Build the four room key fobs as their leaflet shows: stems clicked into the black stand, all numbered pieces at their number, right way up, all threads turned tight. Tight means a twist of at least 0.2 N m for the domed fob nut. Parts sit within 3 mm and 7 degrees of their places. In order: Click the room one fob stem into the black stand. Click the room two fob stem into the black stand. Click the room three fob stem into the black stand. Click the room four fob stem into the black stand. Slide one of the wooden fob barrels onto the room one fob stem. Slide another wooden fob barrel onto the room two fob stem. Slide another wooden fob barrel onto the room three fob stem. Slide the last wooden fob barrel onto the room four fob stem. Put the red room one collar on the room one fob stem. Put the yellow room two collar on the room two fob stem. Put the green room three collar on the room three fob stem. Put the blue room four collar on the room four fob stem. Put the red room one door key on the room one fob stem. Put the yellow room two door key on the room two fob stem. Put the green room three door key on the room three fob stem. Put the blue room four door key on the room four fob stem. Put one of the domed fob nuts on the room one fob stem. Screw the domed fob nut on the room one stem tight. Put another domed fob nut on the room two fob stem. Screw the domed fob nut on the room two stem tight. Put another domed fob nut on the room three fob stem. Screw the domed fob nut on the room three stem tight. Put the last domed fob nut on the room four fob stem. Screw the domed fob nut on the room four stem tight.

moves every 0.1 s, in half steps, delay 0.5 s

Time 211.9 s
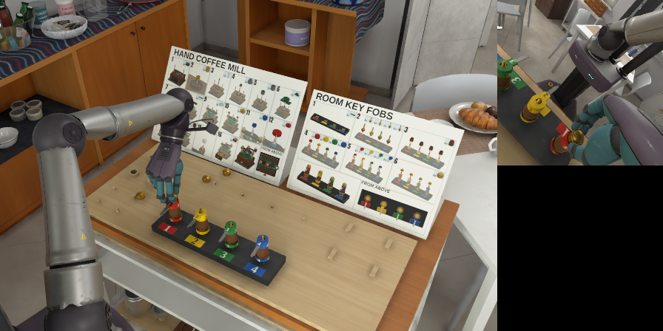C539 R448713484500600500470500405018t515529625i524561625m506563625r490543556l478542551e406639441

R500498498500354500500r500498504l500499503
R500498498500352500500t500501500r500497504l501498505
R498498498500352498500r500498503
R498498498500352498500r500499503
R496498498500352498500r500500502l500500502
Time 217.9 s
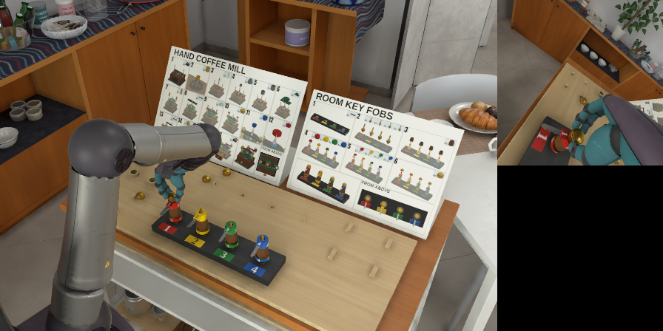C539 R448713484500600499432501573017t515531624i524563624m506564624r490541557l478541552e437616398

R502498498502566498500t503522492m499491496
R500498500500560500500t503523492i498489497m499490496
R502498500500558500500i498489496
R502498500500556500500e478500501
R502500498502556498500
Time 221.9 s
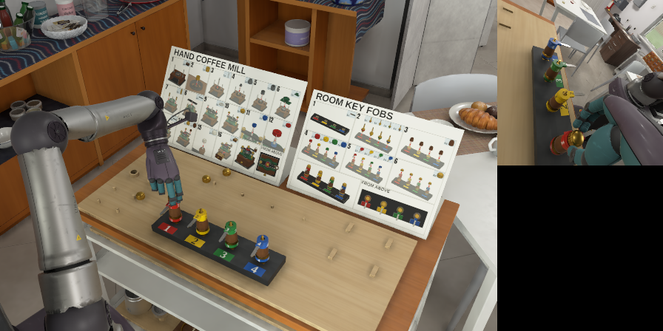C539 R448713484500600500554500416028t514525624i523567625m506568624r490542558l478541553e400630428

R496500498502352500500r500501501
R496500498502370500500r500501501
R496498496502392500500
R496498496502412500500r500500501
R498498496502420500500r500500501l500499501
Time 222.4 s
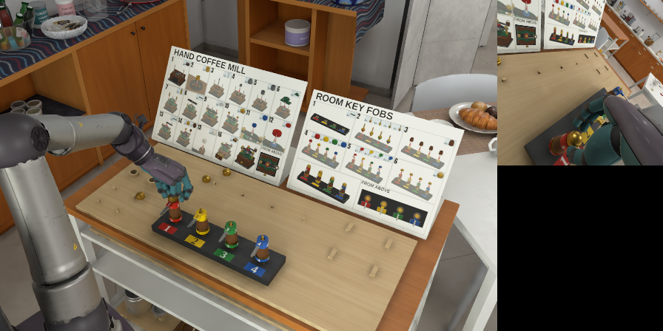C539 R448713484499600499599501510030t515524624i523568626m506569625r490540563l479540558e407617403

R502498498502430500500r500500502
R502498498502438500500e525500485
R502498498502444500500
R502498496502444500500
R502496498502444500500
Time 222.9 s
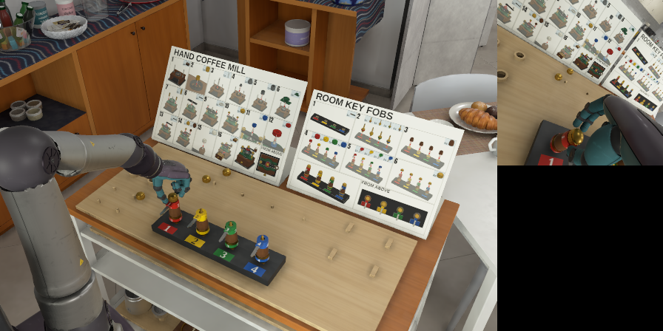C539 R447713484500600499560501580029t515525624i523568626m506569625r490540564l479539558e417613388

R502498498502440500500e526502509
R500498500502434502500
R502496500502426502500
R500496500502422502500e545506528
R500498500502406502500
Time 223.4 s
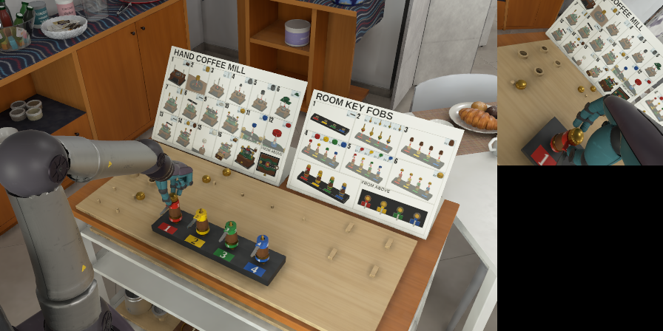C539 R448713484500600499521501598029t515525624i523568626m506569625r490540566l478539559e421613387

R500498498502384502500
R502498498502364502500
R502498496502356502500
R502500496500352502500
R502500496500352500500
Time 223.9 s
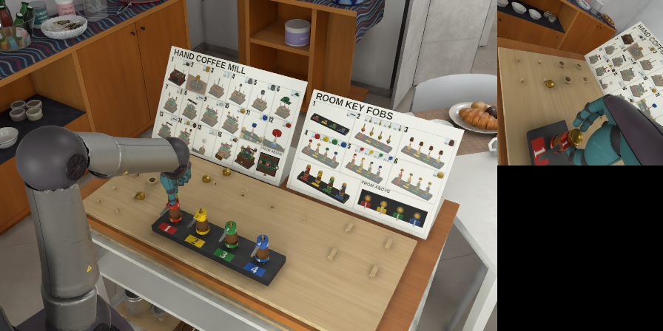C539 R448713484500600499467501595029t515525624i523568626m506569625r490540566l478539559e429614392

R502502496498352500500
R502502496498352500500
R504502496498352498500
R502500496498352498500
R502500498498352498500
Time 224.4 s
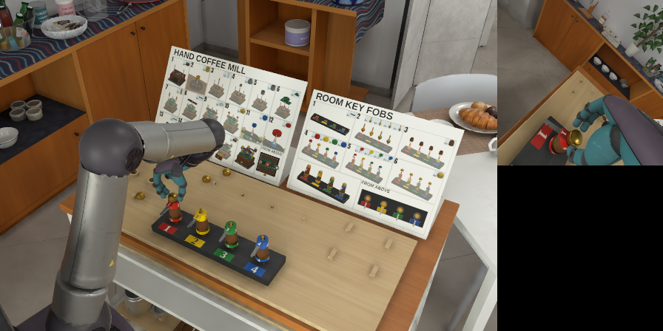C539 R447713484500600501402500519029t515525624i523568626m506569625r490540566l478539559e447622409

R500498498498354498500
R500498500498388498500
R500498498498436496500
R502498498498474496500
hold
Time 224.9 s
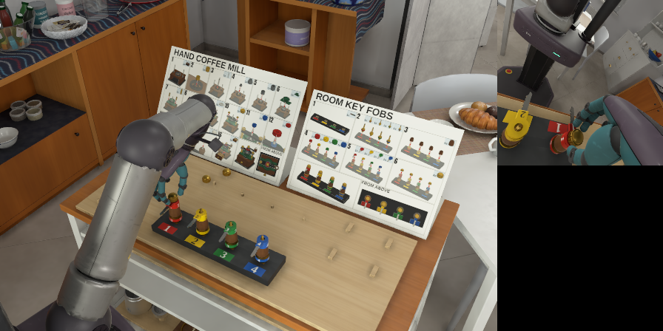C539 R448713484499600501439500421029t515525624i523568626m506569625r490540566l478539559e452633425

hold
hold
Rt500505500i500494500m500495500
hold
R500500496500502500500t500505500m500495500
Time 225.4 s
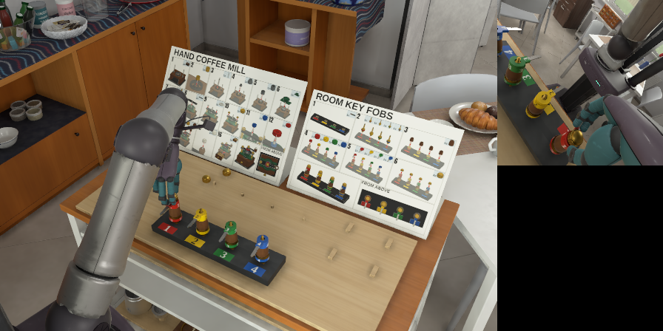C539 R448713484499600500484500401029t515525624i523568626m506569625r490540566l478539559e450635429

R500500496500504500500t500501500m500499500
R500500498500516500500t501511497i500494498m500495498r500500499l501501499
R500500498500534500500t502522492i499489496m500490495r500500497l501501498
R500500498502570500500t502525491i498488496m500489495l501501497
R500498496502604500500t502522492r500500497
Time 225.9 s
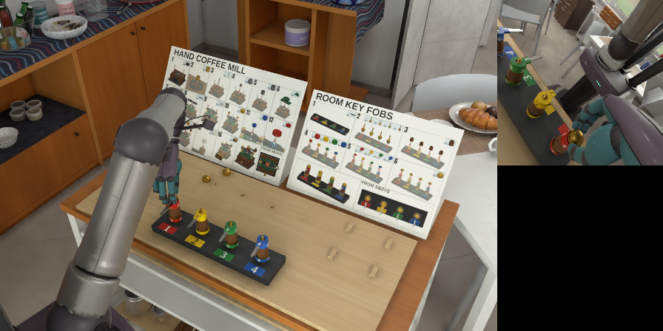C539 R448713484500600500484500401021t515528625i523564626m506565626r490540566l478539559e450635429

R500498496500628500500t503522492i498488496m499489496r500500497l500500498
R498498496500636500500t503521493l500500498e504468444
R498498498500640500500i498489496m499490496r500500497l500500498
R498498498502640500500t503519494i498490497r500500497l500501498
R500498498502642502500t503518494i498491497m500492497l500501498
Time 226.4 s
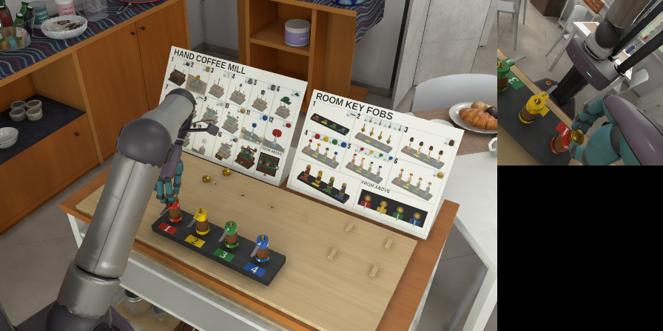C539 R448713484500600500450500413017t515530624i524562625m506564625r490540563l479540556e452634427

R500498498502642502500t502517495r500501497l500501498
R500498498502640500500t502516495i498492497m500493497l500501498
R500498498500640500500m500494498
R500498498500640500500t502515496i499492498r499501499
R502498498502636500500t502516495
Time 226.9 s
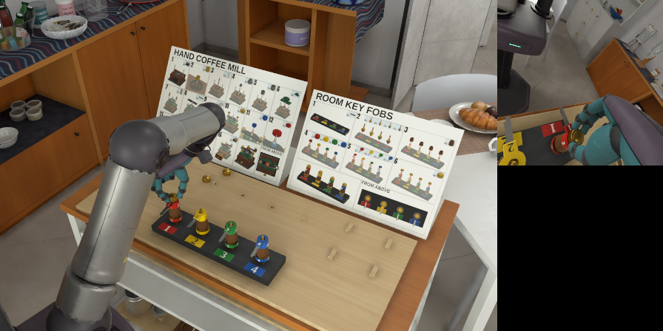C539 R448713484501600500400501498017t515530624i524562625m505563625r490540559l479541553e450625412

R502498498502618498500t502517494m500493497r499501499
R502498498502598498500
R502500498500584498500t502515495r500501499
R502500498500576498500e457494476
R502500498500566498500
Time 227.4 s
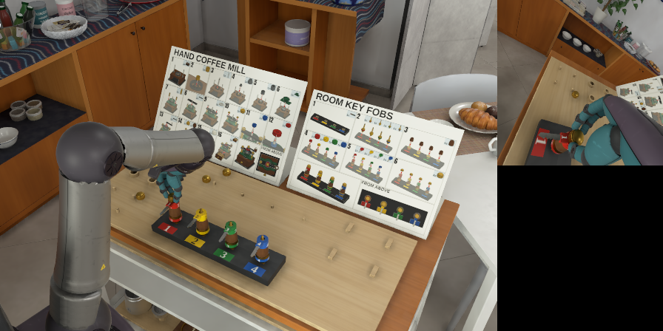C539 R448713484499600499449501586018t515530624i524562625m506563625r490542557l478542551e434615394

R500498498502560498500
R502498498502556500500e476498495
R500498498502554500500
R500500498500556500500
R502500498500564500500e475502513
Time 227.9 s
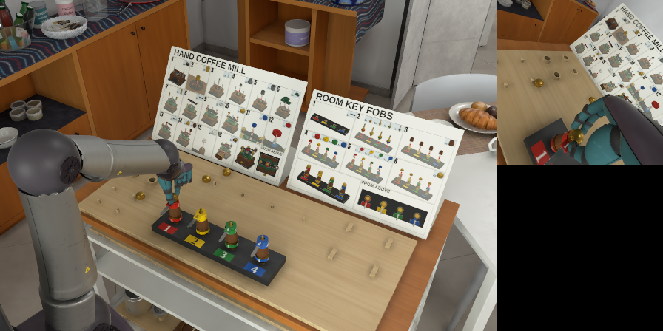C539 R448713484500600499511501599017t516530624i525562626m506563625r490543556l478542551e423613387

R502498498500570498500t502515496i497491497m500493498
R502498498500574498500
R504498498500584498500
R504498498500604498500
R504498498500624498500
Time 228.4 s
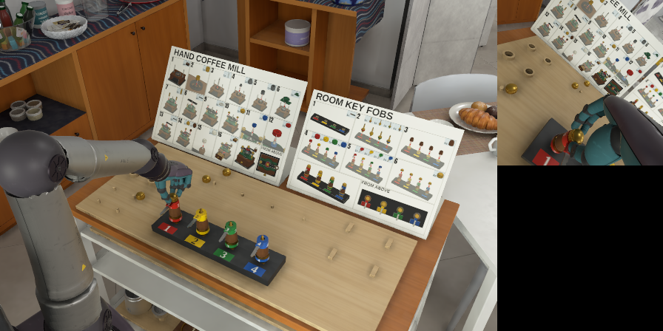C539 R447713484499600500550501587017t516530624i525562626m506563625r490543556l478542551e419613387

R502498498500636498500
R502500496500640500500t500515495i499492497m500496498e437544617
R502500496500642500500t500515496
R502500496500642500500t500514496i499493498
R500500496498642500500t501516496
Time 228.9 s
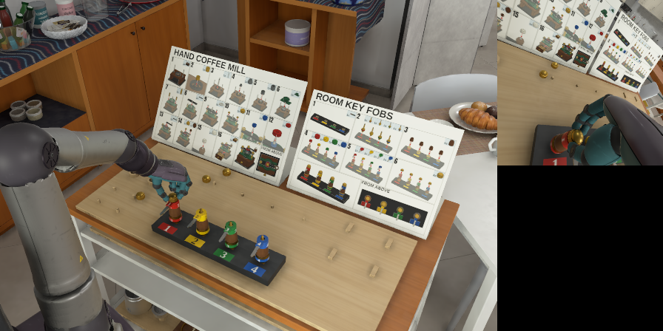C539 R448713484500600500594500535018t516529624i523562625m506562625r490543556l478542551e412615397

R500500496498640502500t502517495
R500500496500640502500
R500500496500640502500t502516496
R500500496500642502500t502515496
R500500498500624504500
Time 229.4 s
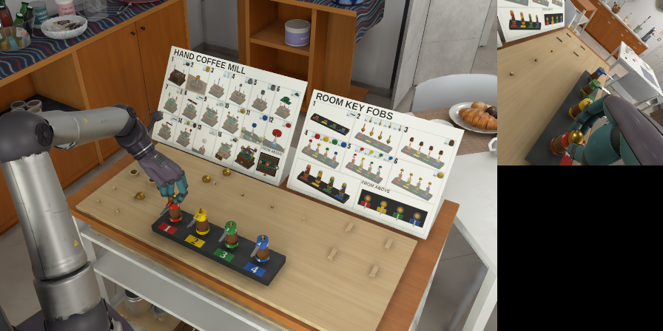C539 R448713484501600501577500436018t515529624i523561625m506562625r490543556l478542551e401626421

R500500498500580504500t503515496
R500498498502538504500t503514496i499494498m500496499
hold
hold
hold
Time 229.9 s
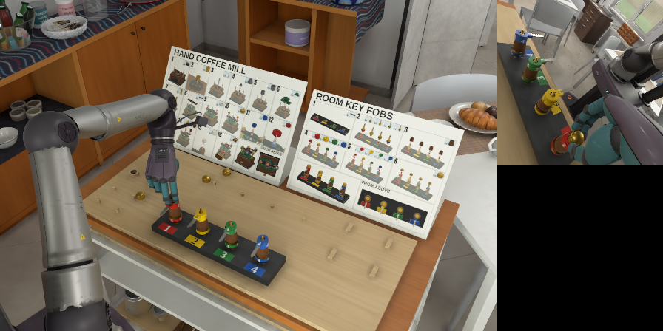C539 R448714484501600499485500401018t514529624i523561625m506563625r490543556l478542551e407637439

R500498498502496502500t502508498i499496499m500497499
R500498498502488502500t500501500i500499500m500499500
R500498498502466500500t500498500i500502500m500502500
R500498498502440500500t500496500i500504500m500504500
R500498498500406500500t500496500i500505500m500505500
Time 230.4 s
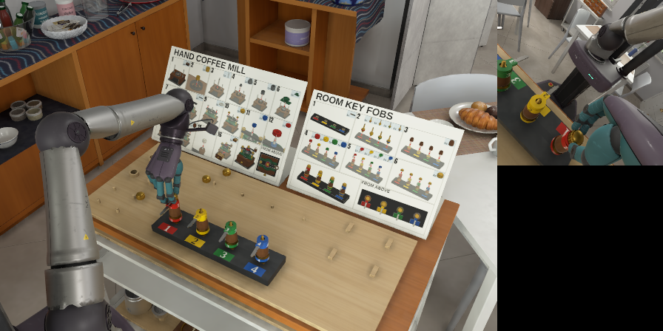C539 R448713484500600499469499405018t515529624i524561625m506563625r490543556l478542551e409638440

R500498498500378500500
R500498498500360500500t500499500i500504500r500498502l500499502
R500496498500354500500r500498506l500499503
R500496500500352500500r500500505l501497504
R498498500500352498500r500499503l501499505
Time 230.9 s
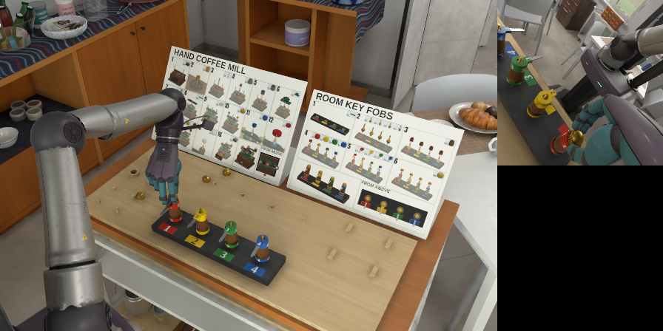C539 R448713484500600500500500400026t515525624i524565626m506567625r490543556l478542551e406636437

R498498498500352498500r500500502l500500503
R496500498502352500500r500500502l500500503
R498500498502352500500r500500502
R496500498502354500500r500500502
R496498496502374500500r500500502l501500501
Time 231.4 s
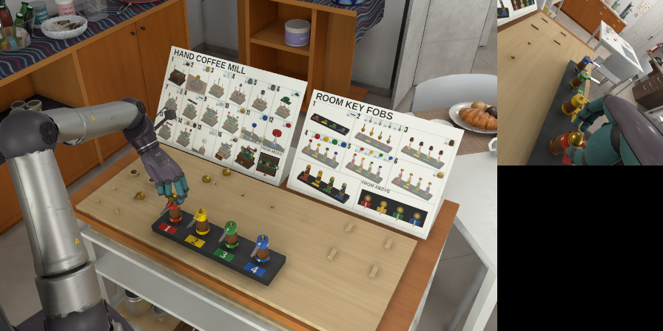C539 R448713484499600500587501451030t515524624i524569626m506569626r490541561l479539555e402624418

R496498496502396500500r500500502
R498498498502414500500
R500498498502422500500l500500501
R502498498502432500500
R504496498504440500500r500500501e523498485
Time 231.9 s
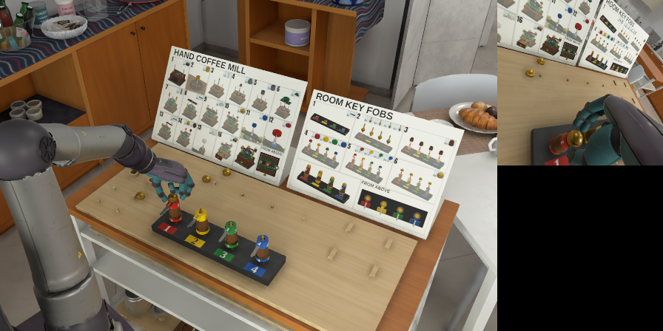C539 R448713484499600499585501553030t515524624i524569626m506569626r490541564l479539559e414614393

R504496498502444500500
R504496496502446500500
R502498498502444500500e524500503
R500498498502440500500
R500498498502432502500
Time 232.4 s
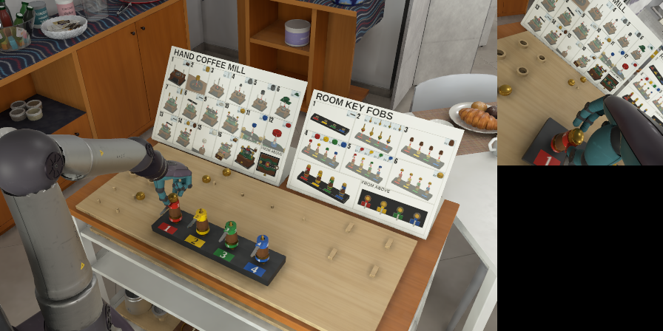C539 R447714484500600499543501590030t515524624i524569626m506569626r490541566l479539560e419613387

R500496500502426502500e539506522
R500496500502420502500
R502498500502402500500
R500498498502378500500
R502500498502362502500
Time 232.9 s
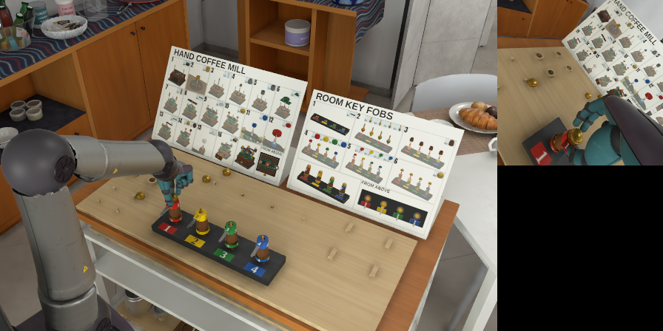C539 R448713484500600499501501600030t515524624i524569626m506569626r490541566l479539560e424613388

R502500496500354502500
R502500496500352502500
R502500496498352500500
R502500496498354500500e552558596
R502500496498354500500
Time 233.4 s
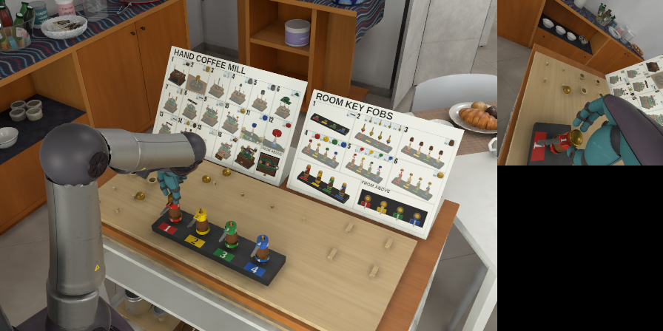C539 R447713484501600500431500572030t515524624i524569626m506569626r490541566l479539560e437617398

R502500496498352500500
R502502496498352498500
R502500498498352498500
R502500498498358498500
R500498500498396498500
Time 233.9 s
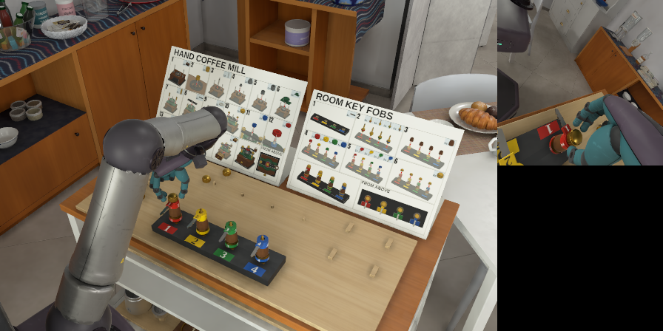C539 R448713484500600501404500471030t515524624i524569626m506569626r490541566l479539560e451628417

R500498498498444496500
hold
hold
R500500498500498498500
hold
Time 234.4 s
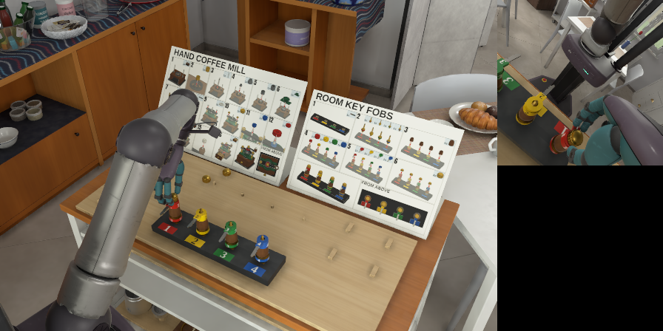C539 R448713484498600500475500403030t515524624i524569626m506569626r490541566l479539560e450634428

hold
R500498498t500505500i500494500m500494500
R500498498500502500500
Rt500505500i500494500m500494500
R500498496500504500500t500501500i500498500m500499500
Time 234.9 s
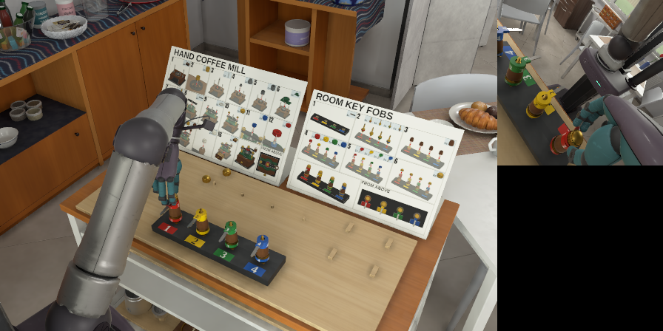C539 R448713484500600500484500401030t515524624i524569626m506569626r490541566l479539560e449634429

R500498496500514500500t501510497i499495498m500494497r500500499l500500499e496500500
R500498498500532500500t502520493i498491496m500490495r500500497l500500497
R500500498502570500500t502523492i498490496m500489495l501500497
R500498496502604500500t502516495i499493498m500492497r500500497
R500498496500628500500t502516495i499492498r500500497l501501497
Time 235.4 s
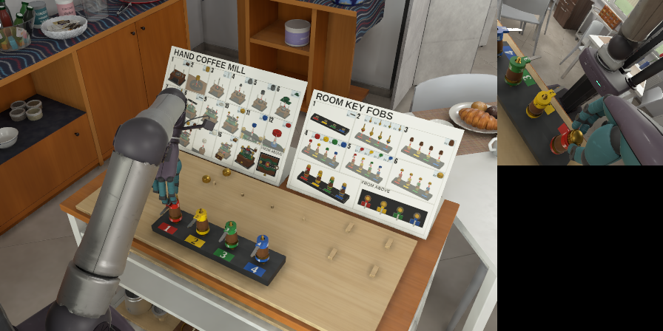C539 R448713484500600500483500401021t515528625i524564626m506564626r490541566l479539560e450634429

R500498496500638500500t502518494m499491496
R500498498500642500500t503520493i499491497m499490496r500500497
R500498496502642500500t503521493i498490497r500500497l500500498
R500498498502642502500t503522492i498489496m500488495l500500498e462444418
R500498498502642502500t503522493i498489497m500489496r500501497l500500498
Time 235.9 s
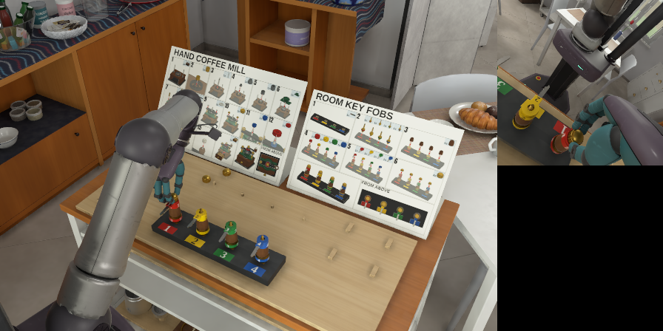C539 R448713484500600500435500424018t515530624i524562625m506563625r490541562l479539556e452633425

R500498498502642500500t503521493i498490497l500501498
R500498498500640500500
R500498498500640500500t502519494i498491498m500491497r499501499
R502498498502636500500t502517495i499492498m500492497l500501499
R502498496502618498500t501516495i499493498m500493497r500501499
